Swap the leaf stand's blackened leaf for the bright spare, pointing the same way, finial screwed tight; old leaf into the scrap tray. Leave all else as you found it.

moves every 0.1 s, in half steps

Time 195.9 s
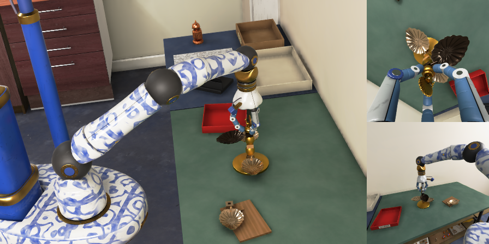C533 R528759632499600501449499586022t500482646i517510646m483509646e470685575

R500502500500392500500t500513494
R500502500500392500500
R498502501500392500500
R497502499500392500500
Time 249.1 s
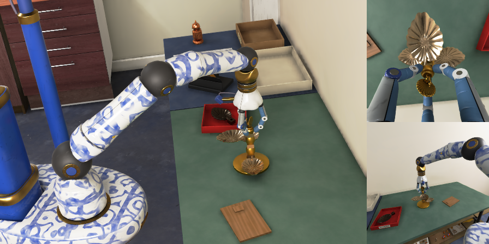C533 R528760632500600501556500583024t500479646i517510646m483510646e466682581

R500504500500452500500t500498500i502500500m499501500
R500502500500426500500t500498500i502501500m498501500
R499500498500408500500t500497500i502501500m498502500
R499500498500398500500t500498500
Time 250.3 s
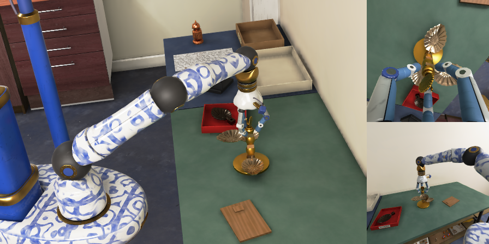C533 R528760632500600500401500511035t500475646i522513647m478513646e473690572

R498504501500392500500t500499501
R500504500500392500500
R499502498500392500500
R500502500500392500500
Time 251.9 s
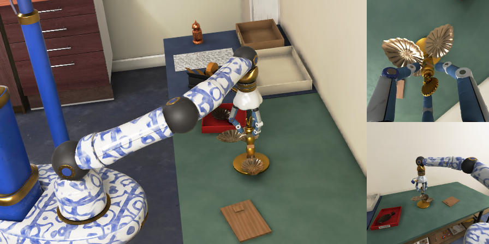C533 R528760632499600501599500514036t500474647i523513647m477513646e479704566

R500504500500392500500
R500502500500398500500
R499502498498438501500
hold
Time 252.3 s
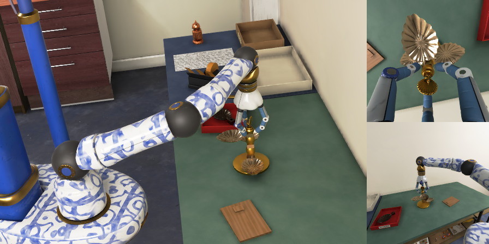C533 R528760632499600501568500573036t500474647i523513647m477513646e480706566

R498502501
R498502501500500500500
R500502500
hold
Rt500504500i497498500m502499501
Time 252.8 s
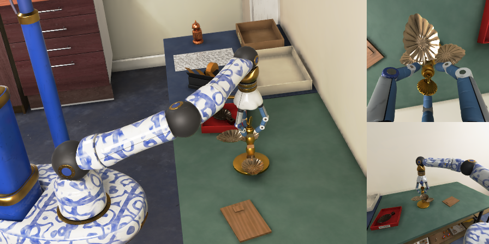C533 R528760632499600500567500574036t500474647i523513647m477513646e480706566

Rt500506500i495497500m504498501
Rt500506500m504498500
R500502500500502500500t500506500i495497500m505497500
R500502500500506500500t500503499i497498499m503498499
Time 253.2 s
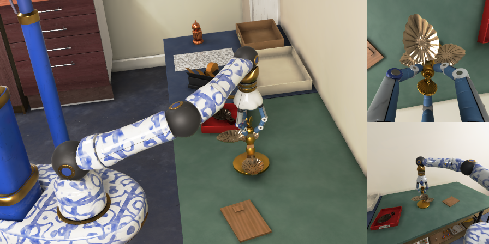C533 R528760632499600500568501574026t500479647i518511647m481511647e480706566

R500502500502510499500t500507497i492495496m508495496
R500502500502520499500t500510495i488493493m512493494
R500502500500544500500t500511495i486492493m513493494
R500502500500572500500i487493493m512493494
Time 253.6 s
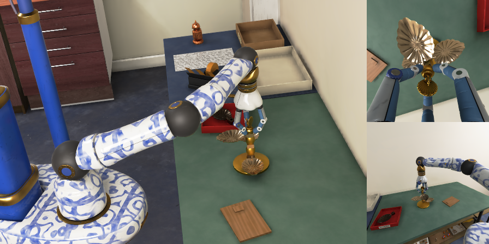C533 R528760632499600501585500553023t500481647i517510646m484509646e480705566

R500502500500592500500t500511495i486493493
R500504500500604500500t500513494i484492492m514492493
R500504500500610500500t500514493i482491490m516491491
R500506500500610500500t500515493i482490490m517490491e496492502
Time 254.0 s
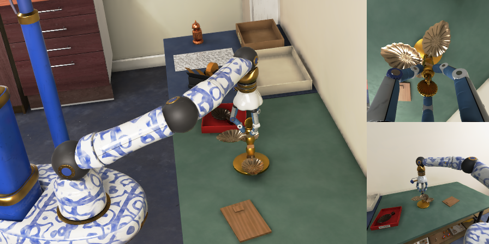C533 R528760632499600501598501478022t500481646i517510646m484509646e479702567

R502506499500612500500t500514493m517490490
R502508499500612500500
R502508499500608500500
R500508500500610500500
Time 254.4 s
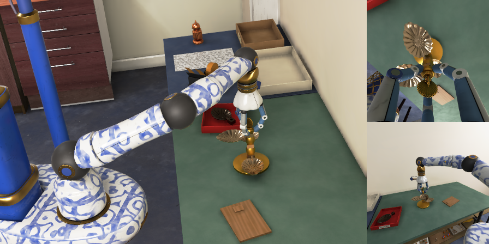C533 R528761632499600500549501413022t500481646i517510646m484509646e478700567

R502508499500610500500
R502508499500612500500
R502508499500612500500
R500508500500610500500
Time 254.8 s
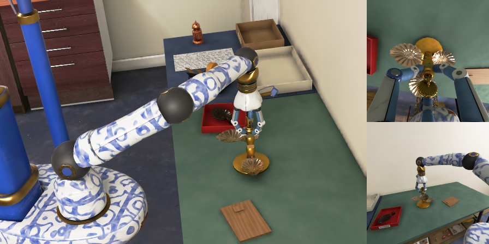C533 R528761632499600501467500405022t500481646i517510646m484509646e476696569

R500508500500610500500
R502508499500610500500
R502508499500610500500
R502508499500610500500
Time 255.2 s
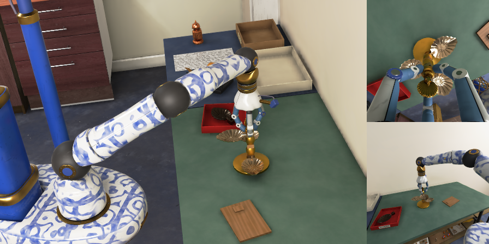C533 R528761632499600501408500461022t500482646i517510646m483509646e474692571

R500508500500612500500
R500508500500608500500
R500508500500600500500
R500508500500592500500
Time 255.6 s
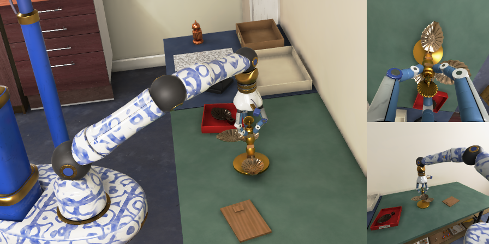C533 R528761632500600501405500530022t500482646i517510646m484509645e472689573

R502508499500588500500
R502508499500586500500
R500508500501588502500
R500508500501588502500
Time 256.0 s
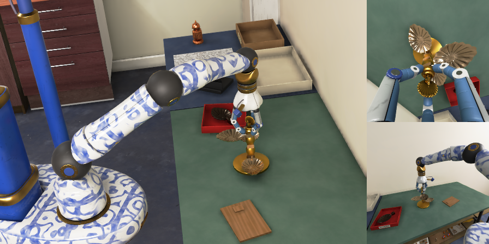C533 R528761632500600501444499583022t500482646i517510646m484509645e470686575

R500508500500588500500
R500508500500588500500
R500508500500586500500
R500508500500586500500
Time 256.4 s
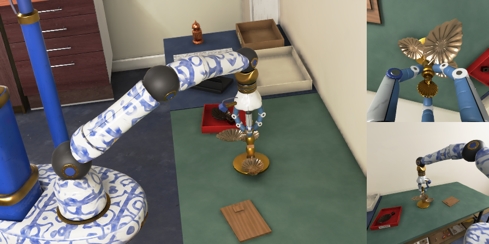C533 R528761632500600501506499600022t500482646i517510646m484509645e468684578

R500508500500588500500
R500508500500582500500
R500508500501550502500
hold
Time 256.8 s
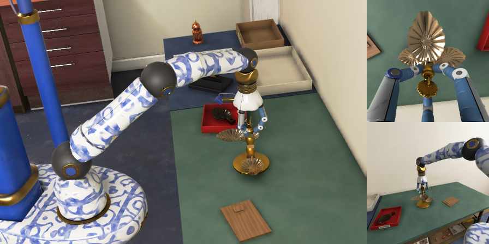C533 R528761632499600501558499581022t500482646i517510646m484509645e467682580

R502508499498502501500m516491492
hold
hold
R500506500500498500500t500510496i486492493m512493494
R500504500500496500500t500504499i495497498m504498498
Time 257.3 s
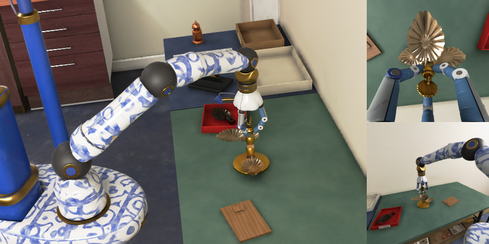C533 R528761632499600501559500581022t500481646i517510646m484509645e467682581

R500504500500488500500t500499500i501500500m499500500
R500504500500476500500t500499500i501501500m499501500
R500504500500450500500t500498500i501501500m499501500
R500502500500426500500i502501500m499501500
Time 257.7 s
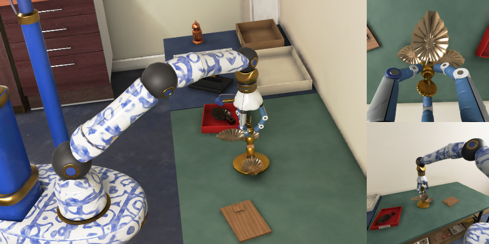C533 R528761632500600501541500591026t500479646i519511646m482510646e467683580

R500500500500408500500t500497499i503501500m497502500
R498500501500398500500m498502500
R500500500500392500500
R500502500500392500500t500498500i501501500m498501500
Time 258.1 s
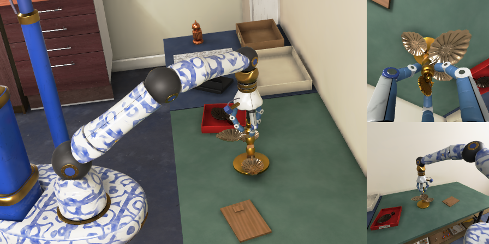C533 R528760632499600501468499595032t500476646i521512646m480512646e469685577

R500502500500392500500t500498501i501501500
R500502500500392500500m498501501
R500502500500392500500
R500502500499392498500
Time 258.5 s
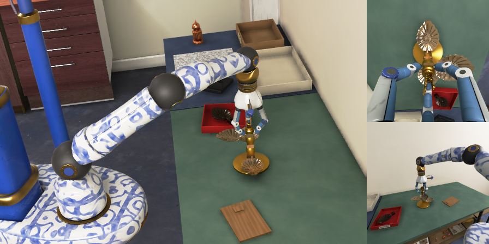C533 R528760632499600501414499550035t500474646i522513646m478513646e472688574

R498502501499390498500
R497502499500392500500e512518485
R499502498500392500500
R502502499500392500500
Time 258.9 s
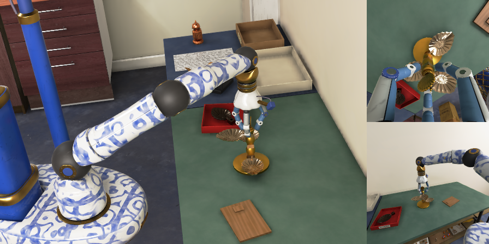C533 R528760632500600500408500461036t500474647i522513646m477513647e474692571

R498502501500392500500
R498502501500390500500
R500502500500392500500
R500502500500394500500
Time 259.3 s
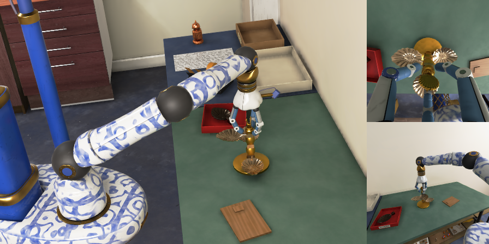C533 R528760632499600501466500406036t500474647i522513646m477513647e476696569

R500502500500392500500
R500502500500392500500
R500502500500392500500
R500502500500392500500
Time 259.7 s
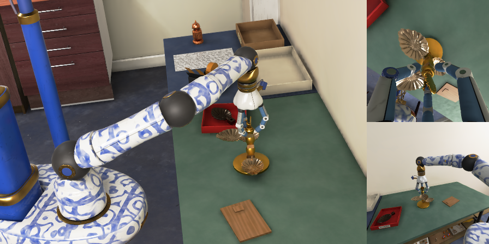C533 R528760632499600501536501407036t500474647i522513646m477513647e478699568

R499502498500392500500
R499504498500392500500
R500502500499392498500
R500502500499392498500
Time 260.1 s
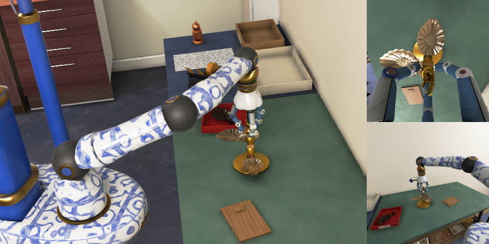C533 R528760632500600501596501473036t500474647i522513646m477513647e479702566

R500502500498392501500e504516500
R500502500498392501500
R498504501500392500500
R500502500500398500500
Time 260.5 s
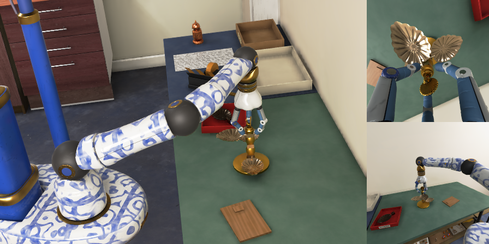C533 R528760632499600501590500543036t500474647i522513646m477513647e480705566

R499502498500436500500
hold
hold
hold
Rt500505500i496498500m505497500
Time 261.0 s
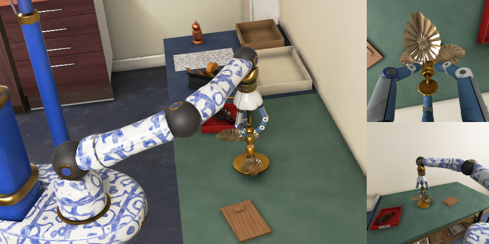C533 R528760632499600501567500574036t500474647i522513646m477513647e480706566

hold
Rt500505500m505497500
Rt500505500i496498500m505497499
R500502500500502500500t500501500i496498501
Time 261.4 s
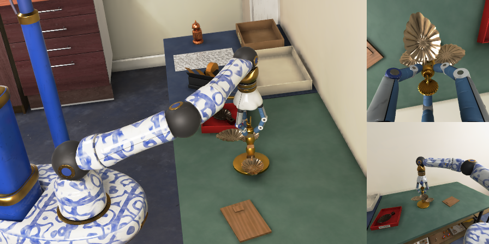C533 R528760632499600501568500574027t500479647i519511646m482510647e480706566

Rt500503499i497498499m504498498
R500502500500502500500t500509496i491494495m511494495
R500504500500506500500t500515493i484491490m517490490
R500504500500514500500t500513493i485491491m516490491
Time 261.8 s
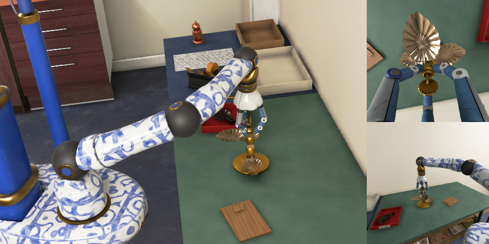C533 R528760632499600501569500572023t500480647i517510646m483510646e480706566

R498502501500526500500t500510496i488494494m512492494
R500504500500546500500t500510496
R500504500500566500500
R500506500500578500500t500511495i488493493m513492493e498496501
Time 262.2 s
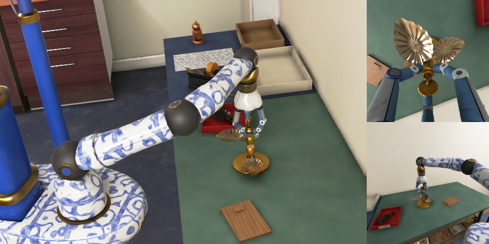C533 R528760632499600501586500551022t500480646i517510646m484509646e480705566

R500508500500584500500t500512495i486492493m515491492
R500508500500588500500t500514493i485490491m517490490
R500508500500590500500i484490490m517489490
R500508500502588499500t500514493
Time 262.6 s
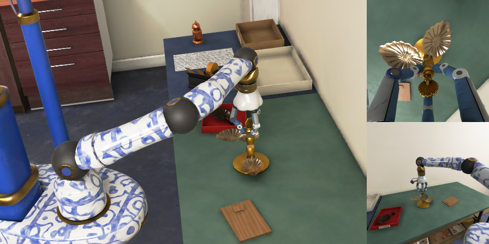C533 R528761632499600500598501481022t500481646i517510645m484510646e479703567

R501506502502590499500i483490491
R501506502500590500500
R501508502500588500500
R500506500500588500500
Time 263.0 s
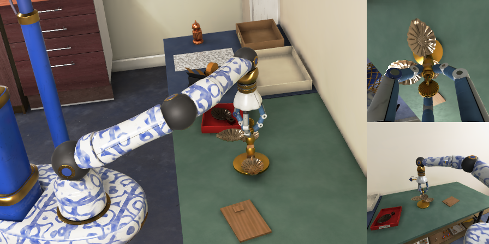C533 R528761632499600500564501424022t500481646i517510645m484510646e478700567

R502506499500590500500
R503508501500590500500
R500506500502590499500t500514494m515487491
R500506500502588499500e497490499
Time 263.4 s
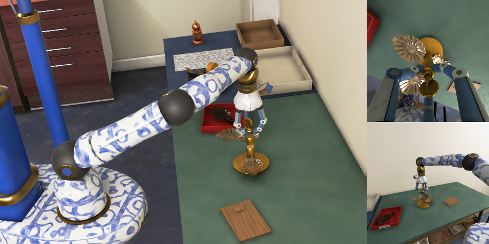C533 R528761632499600500510500401022t500481645i517508645m485511646e477697568

R502508499500588500500i482493491m514485491
R503508501500590500500
R503506501500590500500i481495491m513484491
R502508499500590500500
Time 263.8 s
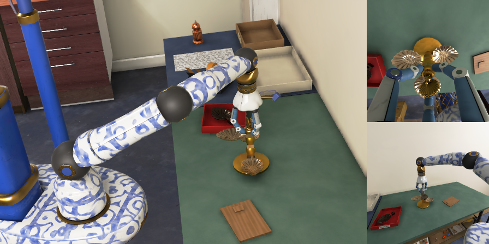C533 R528761632499600501440500420022t500481646i518507645m486512646e476695569

R502508499500590500500
R502506499500590500500i479497491m511481491
R500502500500464500500
Ri478499491m510480491
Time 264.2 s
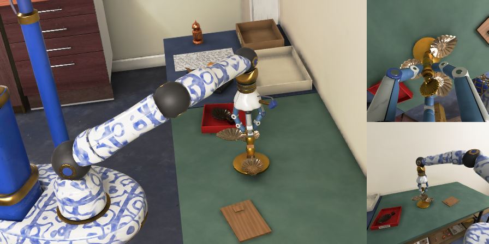C533 R528761632499600501419500442022t500481646i518508645m485511646e475693570

R500504500
Ri483494491m515485489
hold
R499504503500510500500
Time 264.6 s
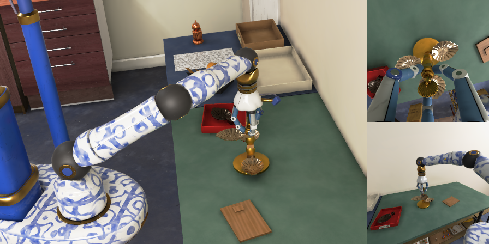C533 R528761632499600501426500433022t500481646i515510645m483509646e475694569

R499506503500526500500
R499508503500538500500
R498506501500542500500
R499506503500542500500
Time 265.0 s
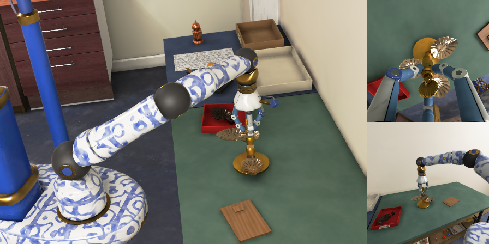C533 R528761632500600501412500453021t500481646i516508645m484510645e475693570

R499506503500542500500m513482491
R498506501500534500500
Ri479499491m510480491
Ri477501491
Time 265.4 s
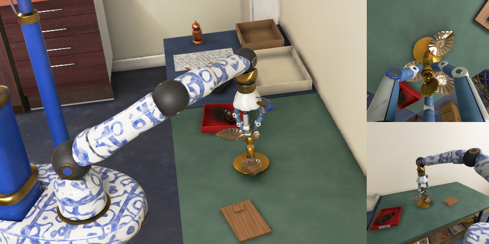C533 R527761632500600501404500472022t500481646i519505645m486511645e474691570

hold
Ri477502491m509479491
R500502500500500500500
Rt501515493i476503490
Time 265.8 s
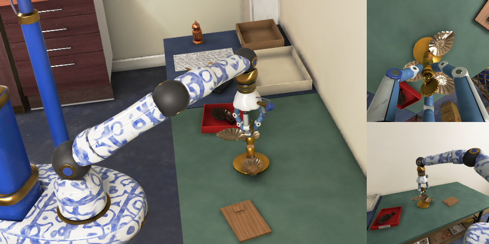C533 R527761632500600501404500472022t500481646i519506645m486511646e474691570

hold
hold
R500504500500504500500t500509496i487498495m509491495
R500506500500506500500t500501499i498499499m503500499
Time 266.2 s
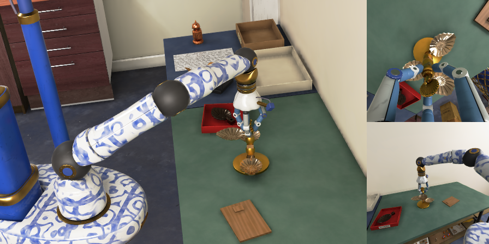C533 R528761632500600501404500472022t500481646i518507646m484509646e474691570

Rt500499500i501499500m501502500
R499502498t500498500i501500500m499501500
R499488498t500498500i501501500m498501500
R500470500t500497500i501502500
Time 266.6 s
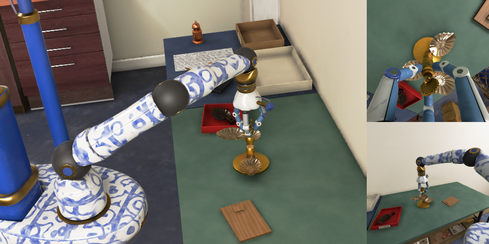C533 R527760632500600501403500474027t500478646i521507646m483512646e474691570

R500444500498500501500t500492500i506506500m492504500
R496426497500500500500t500487500i510509500m487506500
R485420492504500494500t500484500i514511500m483508500
R468424482508500485500t500482500i515511500m483509500
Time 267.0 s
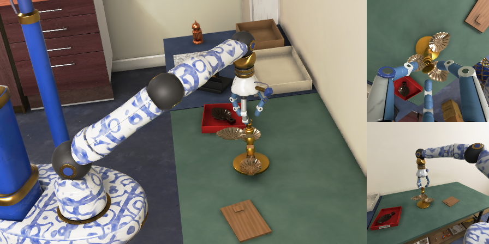C533 R527747632500600501403501474045t500468646i527513646m475516646e470685570

R450444474512500476500t500486500i512509500m486507500
R439466469515498472500
R445484472511498478500
R460494480508500485500
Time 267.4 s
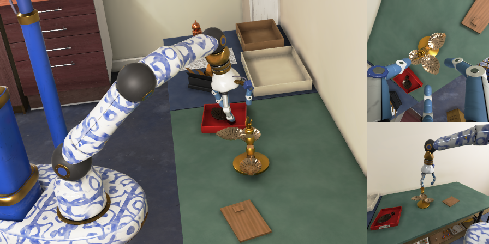C533 R515736626520597511406522475079t500452646i541523646m459523646e454668554

R480500492504500491500
hold
hold
R502502499501500502500
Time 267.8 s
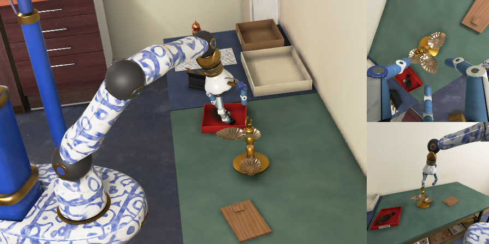C533 R513735625524596513407527475079t500452646i541524646m459524646e449665552

hold
hold
hold
hold
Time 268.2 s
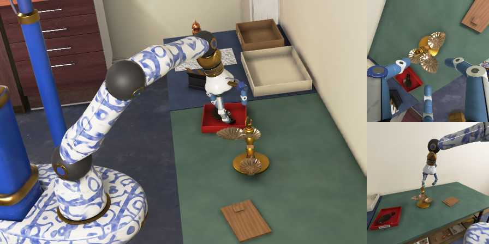C533 R513735625524596513407526476079t500452646i541524646m459524646e449665552

hold
hold
hold
hold
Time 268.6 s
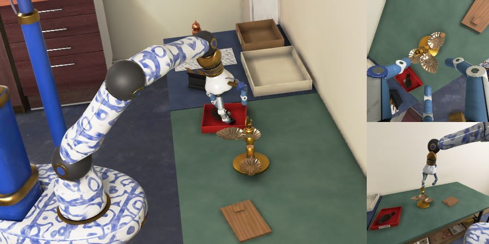C533 R513735625524596513407526476079t500452646i541524646m459524646e450665552

hold
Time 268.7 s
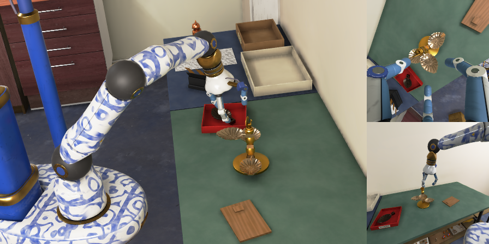C533 R513735625524596513407526476079t500452646i541524646m459524646e450665552

hold
hold
hold
hold
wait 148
done
